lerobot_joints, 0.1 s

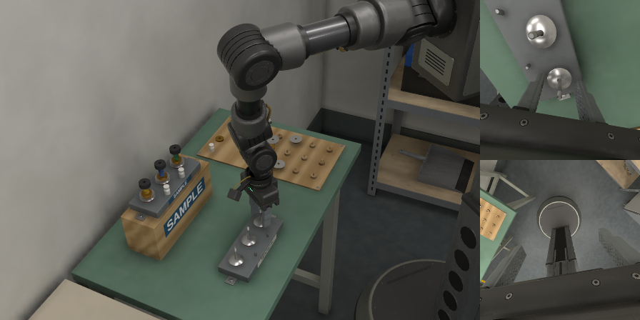R joints 132 15 -83 134 -70 40 -141, 306 -81 478, 0 0 -100, 0 -100 0, 110. L joints 40 99 -115 110 -15 -13 8, 103 603 42, 0 0 -100, 99 15 0, 46. Torso joints 896. Base. Camera -889 999 1125, 72 -26 -64, -37 -93 -5
{"right_j1.pos": 131.7, "right_j2.pos": 15.2, "right_j3.pos": -83.1, "right_j4.pos": 134.3, "right_j5.pos": -70.1, "right_j6.pos": 40.0, "right_j7.pos": -141.0, "right_grip.pos": 100, "left_j1.pos": 39.5, "left_j2.pos": 99.1, "left_j3.pos": -114.7, "left_j4.pos": 110.4, "left_j5.pos": -15.4, "left_j6.pos": -12.8, "left_j7.pos": 8.3, "left_grip.pos": 41, "t1.pos": 896.2, "forward.pos": 0.0, "left.pos": 0.0, "turn_left.pos": 0.0}

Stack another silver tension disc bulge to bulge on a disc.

{"right_j1.pos": 131.9, "right_j2.pos": 15.4, "right_j3.pos": -83.0, "right_j4.pos": 134.4, "right_j5.pos": -70.1, "right_j6.pos": 40.2, "right_j7.pos": -141.0, "right_grip.pos": 100, "left_j1.pos": 42.9, "left_j2.pos": 106.4, "left_j3.pos": -109.7, "left_j4.pos": 116.7, "left_j5.pos": -24.3, "left_j6.pos": -12.6, "left_j7.pos": 8.3, "left_grip.pos": 41, "t1.pos": 895.0, "forward.pos": 0.1, "left.pos": 0.0, "turn_left.pos": 0.0}
